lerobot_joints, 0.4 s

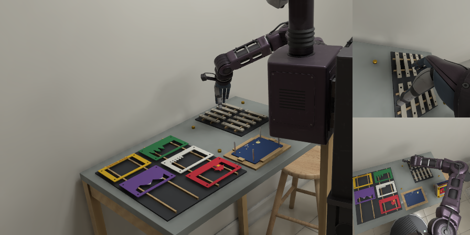R joints 89 68 -108 100 56 -71 103, 491 -372 102, -2 17 -98, 52 -84 -16, 81, tips 13 -10 103, 18 89 104, 3 90 105, -11 90 102, -24 88 86. Torso joints 680. Base. Camera -286 1099 834, 51 -75 -42, -85 -51 -11
{"j1.pos": 88.8, "j2.pos": 67.7, "j3.pos": -108.2, "j4.pos": 100.4, "j5.pos": 56.1, "j6.pos": -71.1, "j7.pos": 103.3, "grip.pos": 100, "thumb_x.pos": 12.5, "thumb_y.pos": -10.4, "thumb_z.pos": 103.3, "index_x.pos": 17.7, "index_y.pos": 89.0, "index_z.pos": 104.3, "middle_x.pos": 3.3, "middle_y.pos": 89.6, "middle_z.pos": 105.3, "ring_x.pos": -10.5, "ring_y.pos": 89.9, "ring_z.pos": 102.2, "little_x.pos": -23.7, "little_y.pos": 87.8, "little_z.pos": 85.8, "t1.pos": 680.0, "forward.pos": 0.0, "left.pos": 0.0, "turn_left.pos": 0.0}

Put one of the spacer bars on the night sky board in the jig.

{"j1.pos": 93.7, "j2.pos": 64.4, "j3.pos": -116.6, "j4.pos": 98.1, "j5.pos": 50.4, "j6.pos": -73.1, "j7.pos": 111.6, "grip.pos": 100, "thumb_x.pos": 12.5, "thumb_y.pos": -10.3, "thumb_z.pos": 103.3, "index_x.pos": 17.8, "index_y.pos": 89.0, "index_z.pos": 104.3, "middle_x.pos": 3.3, "middle_y.pos": 89.6, "middle_z.pos": 105.3, "ring_x.pos": -10.6, "ring_y.pos": 89.9, "ring_z.pos": 102.2, "little_x.pos": -23.7, "little_y.pos": 87.8, "little_z.pos": 85.8, "t1.pos": 680.4, "forward.pos": 0.0, "left.pos": -0.1, "turn_left.pos": 0.0}
